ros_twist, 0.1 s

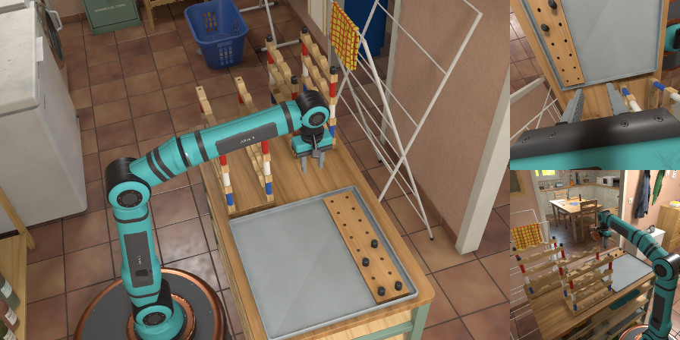R 635 178 1118, -1 0 -100, -94 -33 1, 42. Base. Camera 610 -987 2300, -9 70 -71, 100 4 -8

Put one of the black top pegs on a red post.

twist: {linear: {x: 0.164, y: -0.094, z: -0.150}, angular: {x: 0.00, y: 0.00, z: 0.00}}
gripper: {position: 0.042}
cmd_vel: {linear: {x: 0.000, y: 0.000}, angular: {z: 0.00}}
